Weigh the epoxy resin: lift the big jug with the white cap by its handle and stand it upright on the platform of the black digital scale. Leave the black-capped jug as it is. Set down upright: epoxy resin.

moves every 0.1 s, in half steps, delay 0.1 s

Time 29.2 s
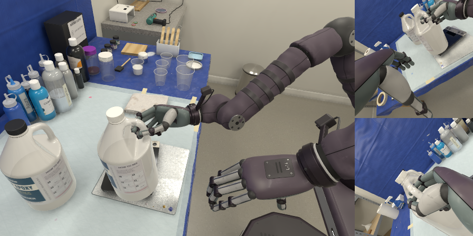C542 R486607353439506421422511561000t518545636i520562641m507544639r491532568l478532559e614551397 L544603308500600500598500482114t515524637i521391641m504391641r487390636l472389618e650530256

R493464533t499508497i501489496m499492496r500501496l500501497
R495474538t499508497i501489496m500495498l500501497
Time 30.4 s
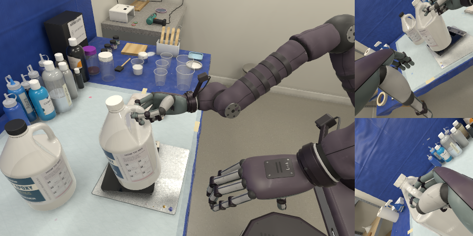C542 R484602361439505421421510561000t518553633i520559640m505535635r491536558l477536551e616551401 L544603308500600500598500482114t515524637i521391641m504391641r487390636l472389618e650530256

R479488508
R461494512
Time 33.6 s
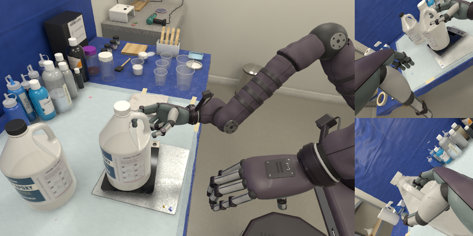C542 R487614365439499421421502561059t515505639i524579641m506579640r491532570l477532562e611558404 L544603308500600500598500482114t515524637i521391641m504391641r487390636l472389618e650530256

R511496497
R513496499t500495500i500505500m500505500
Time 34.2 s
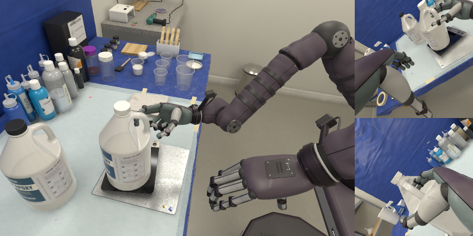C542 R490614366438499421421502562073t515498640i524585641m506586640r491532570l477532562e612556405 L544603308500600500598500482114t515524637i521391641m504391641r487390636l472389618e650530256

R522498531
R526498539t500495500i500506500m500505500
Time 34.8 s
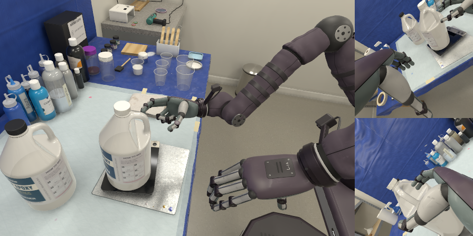C542 R497613376438499421421502562097t515486639i524598641m506598641r491532570l477532562e618554411 L544603308500600500598500482114t515524637i521391641m504391641r487390636l472389618e650530256

R577482516
R584478512m500504500
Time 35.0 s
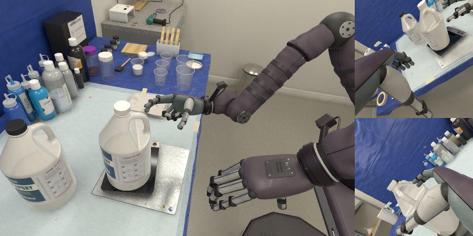C542 R501613377438499421421502562114t515477638i524607641m506607641r491532570l477532562e620552412 L544603308500600500598500482114t515524637i521391641m504391641r487390636l472389618e650530256

R583478509500498500500
R574480509
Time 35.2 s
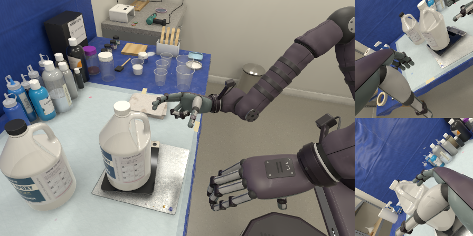C542 R508611378438499421421502562114t515475637i524609641m506609641r491532570l477532562e624549413 L544603308500600500598500482114t515524637i521391641m504391641r487390636l472389618e650530256

R556484508
R538490505
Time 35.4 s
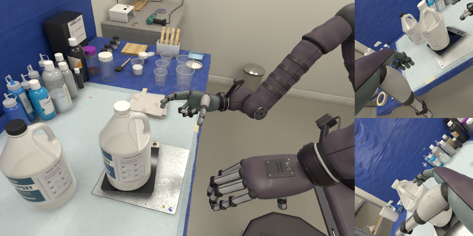C542 R514609379439499421421502561114t515475637i524609641m506609641r491532570l477532562e631545414 L545603308500600500598500482114t515524637i521391641m504391641r487390636l472389618e650530256

R522494502
hold
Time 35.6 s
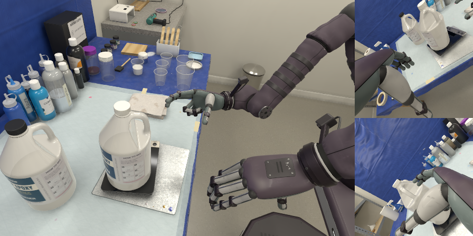C542 R517609379439499421421502561114t515475637i524609641m506609641r491532570l477532562e632544414 L544603308500600500598500482114t515524637i521391641m504391641r487390636l472389618e650530256

hold
hold
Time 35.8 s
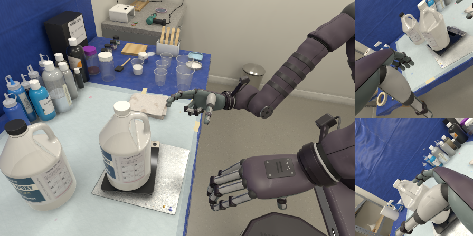C542 R517608379439499421421502561114t515475637i524609641m506609641r491532570l477532562e633544414 L544603308500600500598500482114t515524637i521391641m504391641r487390636l472389618e650530256

hold
hold
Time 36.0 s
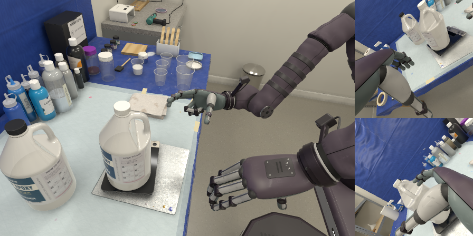C542 R517608379439499421421502561114t515475637i524609641m506609641r491532570l477532562e633544414 L544603308500600500598500482114t515524637i521391641m504391641r487390636l472389618e650530256

hold
hold
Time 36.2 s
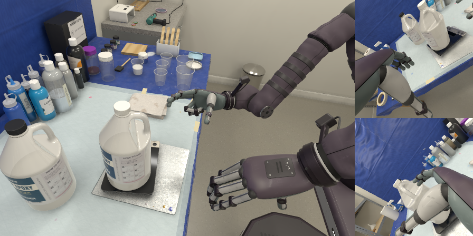C542 R517608379439499421421502561114t515475637i524609641m506609641r491532570l477532562e633544414 L544603308500600500598500482114t515524637i521391641m504391641r487390636l472389618e650530256

R501496498
hold
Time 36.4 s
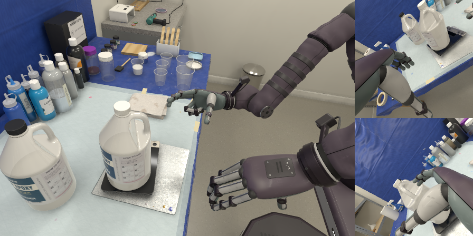C542 R517608379439499421421502561114t515475637i524609641m506609641r491532570l477532562e633544414 L544603308500600500598500482114t515524637i521391641m504391641r487390636l472389618e650530256

hold
hold
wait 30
done
